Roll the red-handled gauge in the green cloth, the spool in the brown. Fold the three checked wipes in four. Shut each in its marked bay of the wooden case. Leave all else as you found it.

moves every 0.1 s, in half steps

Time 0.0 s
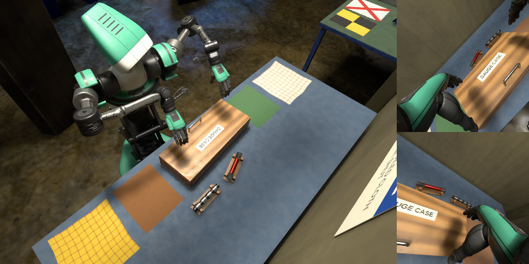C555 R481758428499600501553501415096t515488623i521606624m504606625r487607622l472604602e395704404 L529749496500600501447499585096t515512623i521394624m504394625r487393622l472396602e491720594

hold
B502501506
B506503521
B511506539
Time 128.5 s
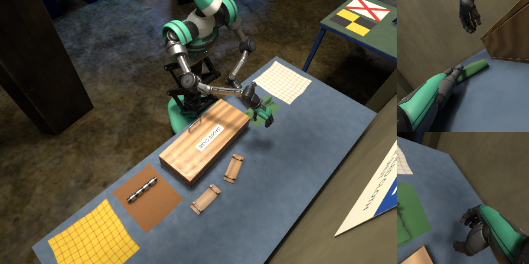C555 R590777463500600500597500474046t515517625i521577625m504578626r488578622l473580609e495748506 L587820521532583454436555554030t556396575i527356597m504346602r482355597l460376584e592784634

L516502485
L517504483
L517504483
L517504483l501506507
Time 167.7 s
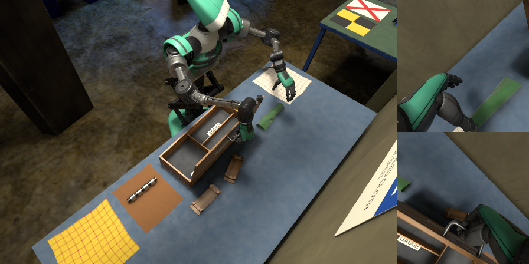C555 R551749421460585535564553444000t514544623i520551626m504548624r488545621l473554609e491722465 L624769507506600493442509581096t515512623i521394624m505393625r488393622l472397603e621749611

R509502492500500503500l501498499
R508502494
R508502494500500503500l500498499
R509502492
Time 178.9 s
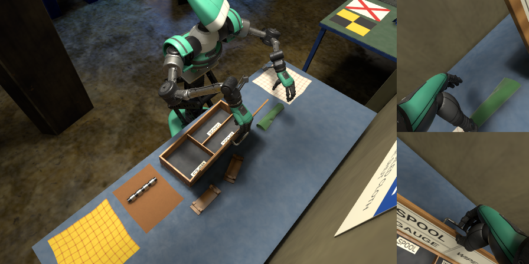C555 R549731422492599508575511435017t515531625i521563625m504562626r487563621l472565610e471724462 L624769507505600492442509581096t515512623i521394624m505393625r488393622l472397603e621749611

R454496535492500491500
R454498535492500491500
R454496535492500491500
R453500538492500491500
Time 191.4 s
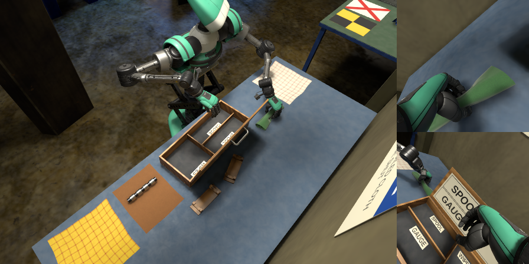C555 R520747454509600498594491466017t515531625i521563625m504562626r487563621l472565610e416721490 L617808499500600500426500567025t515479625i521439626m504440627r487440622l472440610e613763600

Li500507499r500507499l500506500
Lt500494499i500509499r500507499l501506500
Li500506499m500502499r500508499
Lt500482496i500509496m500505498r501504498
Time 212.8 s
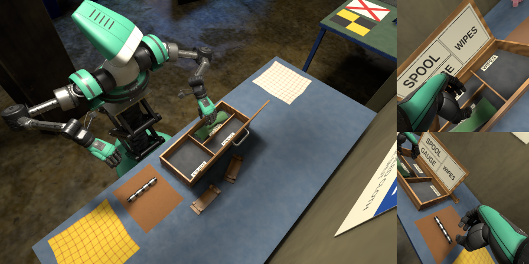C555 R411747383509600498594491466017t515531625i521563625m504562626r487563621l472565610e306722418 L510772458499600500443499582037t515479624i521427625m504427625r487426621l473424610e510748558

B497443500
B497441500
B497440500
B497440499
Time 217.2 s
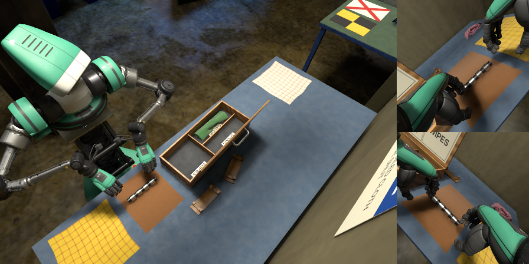C555 R406788372506600507587498451039t515520625i521574625m504574626r487574621l472576610e302748351 L436794400492599493452502588040t515481624i521426626m504426625r487426621l473424610e458762504

R516568513 L503544503
R509564508 L501542504
R504560505 L498538504
R501550502 L500530503
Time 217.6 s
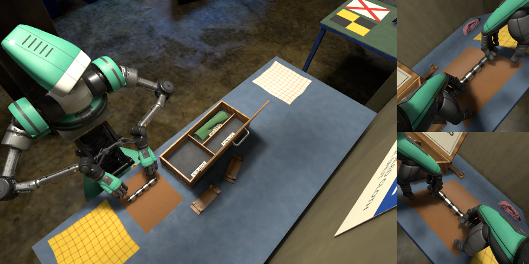C555 R409801374506600507587498451039t515520625i521574625m504574626r487574621l472576610e304754352 L437803401492599493452502588040t515481624i521426626m504426625r487426621l473424610e457764506

R501540502e501508504 L500526503
R501526502 L501516502
R501514502 L500510500
R498508501
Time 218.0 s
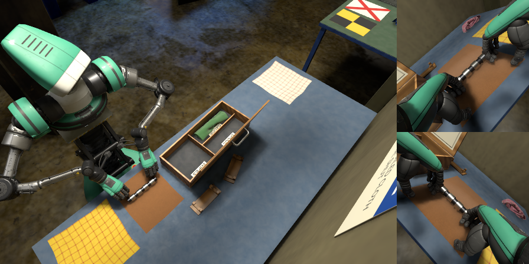C555 R409807374507600507587498451039t515520625i521574625m504574626r487574621l472576610e304756353 L437807401492599493452502588040t515481624i521426626m504426625r487426621l473424610e456765507

R500502500
hold
hold
R500502500 L500502500
R500506500 L500506500
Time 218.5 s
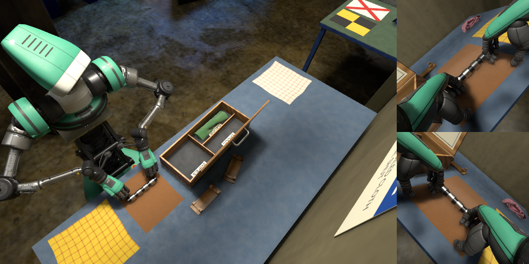C555 R409808374507600507587498451039t515520625i521574625m504574626r487574621l472576610e304756353 L437807401492599493452502588040t515481624i521426626m504426625r487426621l473424610e456765507

R500512500 L498512501
R500512500 L500512500
R501510502 L500512500
R501510502
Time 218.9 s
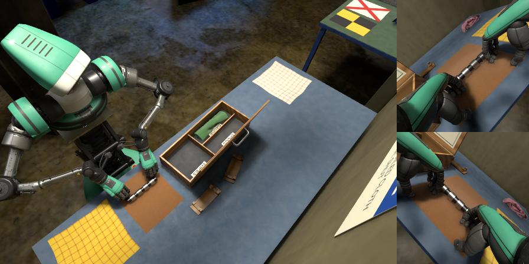C555 R409809374507600507587497451039t514520624i521574625m504574625r487574621l472576610e304757354 L437808401492599493452503588040t515481624i521426626m504426625r487426621l473424610e455766507

R500510500 L500510500t501499501
R500508500t502499500m500501500 L500508500
hold
R500506500m501501500
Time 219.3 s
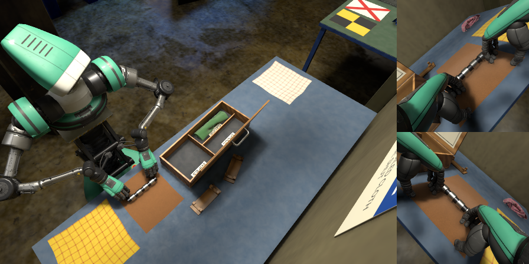C555 R409809374506600507587498451040t514520624i521574625m504574625r487574621l472576610e304757354 L436808401492599493452502588040t514480625i521426626m504426625r487426621l473424610e455766507

L501506502
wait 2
Rt502499501 L500506500
hold
Lt501501500
Rt503499500m499500500
R500506500t501505500i500495500m499495500r500496500l500496500 L502506499t501495500i500505500m500505500r500505500l500504500
R502506499 L502506496t500495500
R505506496i500495500m500495500r500496500 L503506495i500505500m500505500r500505500
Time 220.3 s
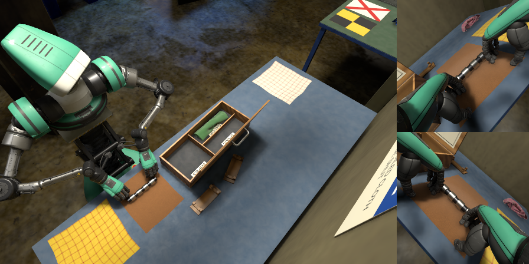C555 R409809374506600507587498451037t514520625i521571626m504573626r487572621l472574610e304757354 L437808401492599493452502588037t515481625i521429626m504428625r487429621l473426610e455766507

R507506497t501506500i500495500m500494500r500496500l500496500 L503506495t501499500i500506500m500505500r500505500l500504500
R507506497i500495500m500494500r500496500l500496500 L505508493i500506500m500505500r500505500l500504500
R508506494t501505499i500495500m500495500r500496500l500495500 L507506492i500506500m500505500r500505500l500505500
R508506494t501504499i500494500m500494500r500496500l500495500 L505506493i500506500m500505500r500505500l500505500
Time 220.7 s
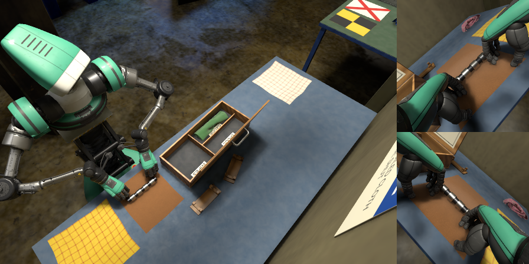C555 R410809374506600507587498451032t514518625i521565626m504566626r487567621l472569610e305757353 L437808400492599493452502588035t514484625i521436626m504433625r487435621l473431610e455766506

R508506494i500494500m500494500r500496500l500494500 L505508493i500506500m500505500r500505500l500506500
R506504495i500494500m500494500r500496500l500494500 L505506493i500506500m500505500r500505500l500506500
R506506495i500494500m500494500r500496500l500494500 L505506493i500506500m500505500r500505500l500506500
R506506495i500494500m500494500r500496500l500494500 L505506493i500506500m500505500r500505500l500506500
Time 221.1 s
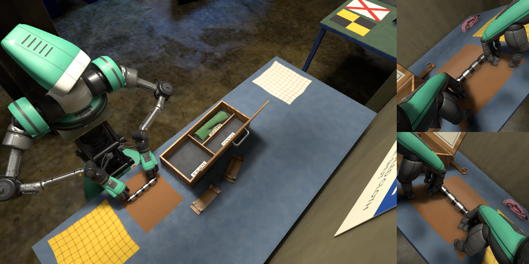C555 R411809373507600507587497451024t515520624i521558626m504560625r487562621l472562610e306757353 L438808399492599493452502588030t515485625i521443626m504438625r487441622l473438610e455766505

R505506496i500494500m500495500r500496500l500494500 L503508495i500506500m500505500r500505500l500506500
R505506496i500494500m500494500r500496500l500494499 L503508495i500507499m500505500r500505500l500506500
R505506496i500494499m500494500r500496500l500494499 L503506495t500494499i500507498m500505500r500505500l500506500
Ri500493498m500494500r500496500l500494500 L503508495m500505499r500505500l500506499
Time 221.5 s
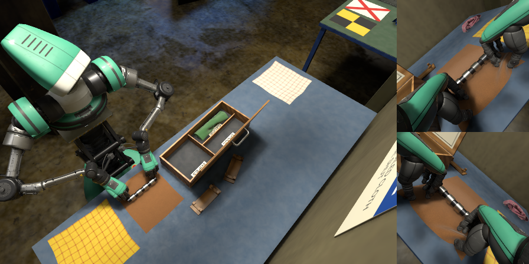C555 R413809372507600507587497451017t515521624i521551626m504554626r487557621l472554609e307758353 L438808398492599493452502588022t515484625i521451625m504443625r487447622l473445610e455767504

R500508497m500494500r500496500l500495500 Lm500505499r500505500l500506499
Rt501510499m500498499r500493500 L501506502m500505500r500505500
R497508500501502502500t502526494i499490496m501494497r500492500 Ll500502500
Rt504538485i498483491m501490494l500499500 Lt501486498i500501500m500502499
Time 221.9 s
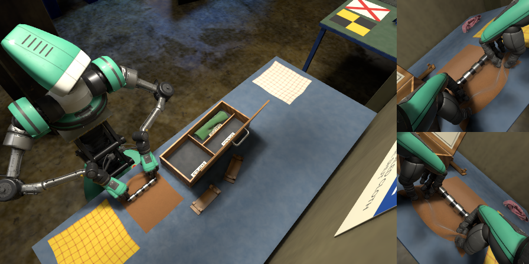C555 R413809372507600507587497451002t516530623i521545624m504551625r487550621l472550609e307758353 L439808397492599493452503588015t515480624i521453624m504447626r487453622l473451609e455767504

Rt504536483i497481490m501488494 L500508503t502472493i499510496m500506497
R497506503t505533484m501488495 Lt504460485i498517491m501509495
Rt505533484 Lt504464484i497519489m501512495
Rt505534483m502489495 Lm501510496
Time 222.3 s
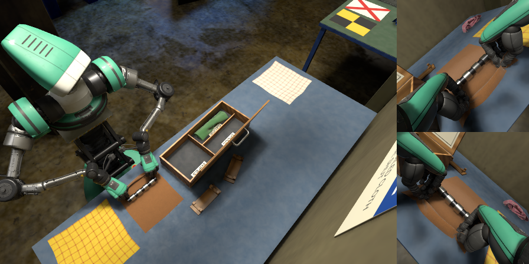C555 R413809372507600507587497451000t515535622i521546624m504547624r487547621l472549609e307758354 L439809397492599493452503588000t516465622i521454624m505454622r487453622l473451609e455767504

Rt505535483i497479489 L500506503t504467484m500506498r501505497
Lm499507497
Lt504467483
Rt505535482 Lt504467483m499508497
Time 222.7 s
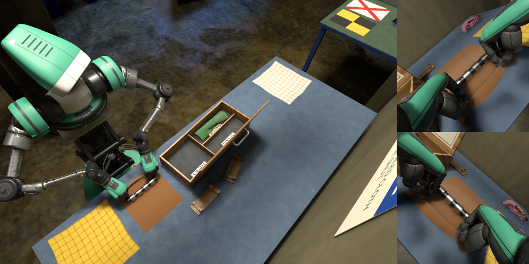C555 R413809372507600507587497451000t515536623i521547625m504547625r487547621l472549609e307758354 L439809397492599493452503588000t516464622i521453625m506455623r488458619l473451609e455767504

hold
hold
Lt504466483
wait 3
R496506501 L498502501
R496502501 L500500500502500499500
R496498498503500503500 L500496500
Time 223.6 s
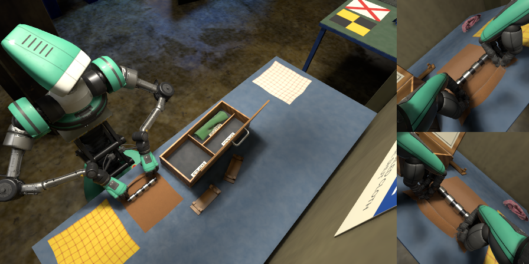C555 R413809372507600507587497451000t515537623i521548625m503547625r487547621l472549609e307758353 L439809397493600494452502588000t516464623i521452625m507455624r488458619l473451609e455767504

R497492497 L503490500503500500500t504466482
R499484496503500503500 L504482499503500500500m499508495
R499480496 L505480496503500500500
R501480494501500504500 L505480496503500500500t503472487i497519491m499507497r500499501
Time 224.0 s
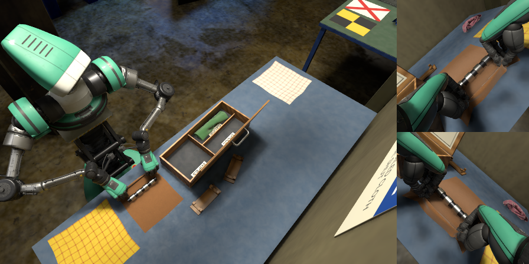C555 R413806371505600508587500451000t515537623i521548625m504547625r487547621l472549609e308757353 L440805397493600495452501588000t516463623i521452625m503457623r488458619l473451609e456766502

R504482492501500504500 L506482495504500502500t502479492i498514493m501504499r500498501
R507484489502500506500 L511484491507500502500t501485495i498512495m501502500
R507486487503500507500 L512486490507500502500r500498501
R509486485503498507500 L514486489507500502500
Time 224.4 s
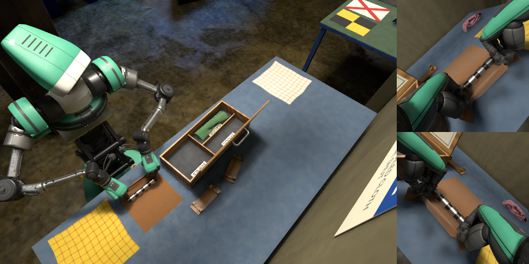C555 R414803369500599510587505451000t515537623i521548625m504546625r487547621l472549609e310755352 L441802395491600499452496588000t515464623i521452625m504456624r488456620l473451609e457765499

R510486487502498506500 L514486491505500503500t502480492i499514494m501503498
R510488487504500505500t505534482 L511488491505502503500t503476490i498516493m501505497r500501500
R508490488504500505500 L511490494505502503500t503472487i498518491m501506496r500501499
R505494491 L509494495t504469485i498520490m501507495r500502499
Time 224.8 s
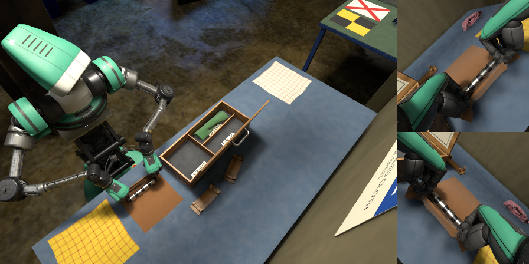C555 R416801367497599513587509452000t515537623i521548625m504546625r487547621l472549609e313754352 L444800394488599503453492588000t516463623i522452625m505455624r488456620l473451609e457763496

R503496495 L506496498t504466483i496521489m501508495
L504498499t504466482i496523488m501509495
Lm501505497
hold
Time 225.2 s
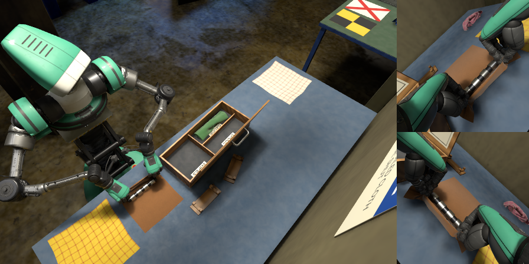C555 R417800366497599513587509452000t515537623i521548625m504546625r487547621l472549609e314754352 L444800393488599503453491588000t515458622i522450626m505458623r488457620l473451609e458763495

R497500497 Li496525487
Lm500506496
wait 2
R499500498500500503500 L503500500503500500500
R501500494 L503500497
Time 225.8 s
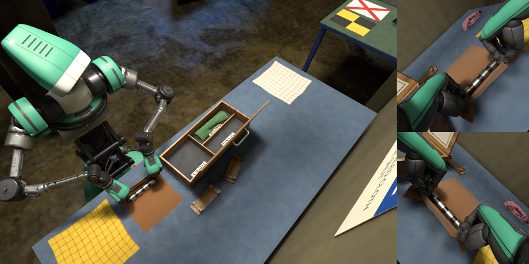C555 R417800366496599513587509452000t515537623i521548625m504546625r487547621l472549609e314754351 L444800393488599504453491588000t515458622i522450626m505458623r488457620l473451609e458763495

R504500492501500504500 L506500495503500500500
R505500491501500504500 L508500494504500502500
R508500488502500506500 L512500493505500503500
R510502487504500505500 L512502490505500503500
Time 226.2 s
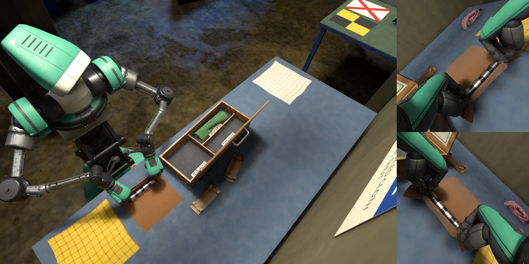C555 R418800365494599514587512452000t515537623i521548625m504546625r487547621l472549609e317754351 L445800392487599506453488588000t515458622i522450626m505458623r488457620l473451609e458763492

R511502486505500506500 L514502489507500502500
R511502486503498507500 L514502489507500502500
R511502486503498507500 L514500489507502502500
R510502487502500506500 L515502490508502504500
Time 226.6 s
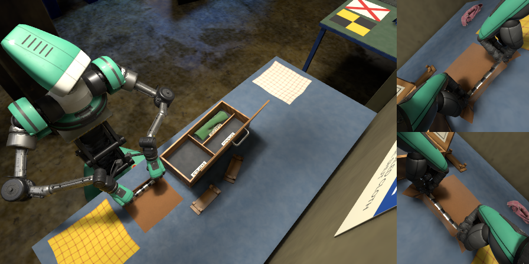C555 R420801362489598517587518454000t515537623i521548625m504546625r487547621l472549609e321753352 L448800389484598511454483587000t515458622i522450626m505458623r488457620l473451609e457762488

R510502487502500506500 L515502490508500504500
R509502485502500506500 L514502489505500503500
R510504484503500507500 L514504489505500503500
R510504484503500507500 L512506490507500502500
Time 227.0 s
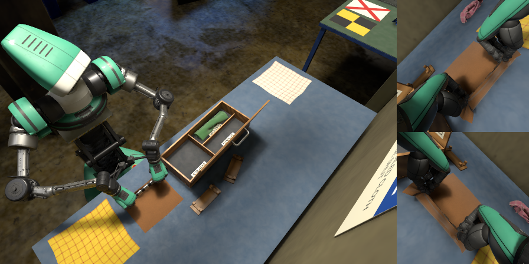C555 R423802360484597520586523454000t515537623i521548625m504546625r487547621l472549609e325753352 L450801387481597516455477586000t515458622i522450626m505458623r488457620l473451609e457761484

R511506486503498507500 L512506490508500504500
R510506487503498507500 L514506489508502504500
R510508487503500507500 L515506490508502504500
R510508487502500509500 L512508490508500504500
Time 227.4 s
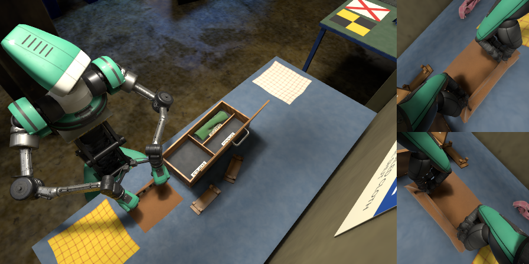C555 R425803358479595523585529456000t515538623i521548625m504546625r487547621l472549609e330753353 L453802385479595522457471585000t515458622i522450626m505458623r488457620l473451609e456760479

R508510488502500509500 L512510493507500502500
R507510487 L511512494
R504512489501500504500 L509512495503500500500
R502512490 L507512497504500502500
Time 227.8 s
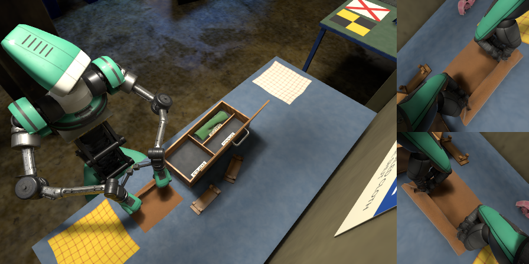C555 R427804356475594524583533456000t515538623i521548625m504546625r487547621l472549609e334753354 L454804383477594525457468584000t515458622i522450626m505458623r488457620l473451609e455760476

R501510494500500503500 L506510498
R499508496
L504504502502500499500
hold
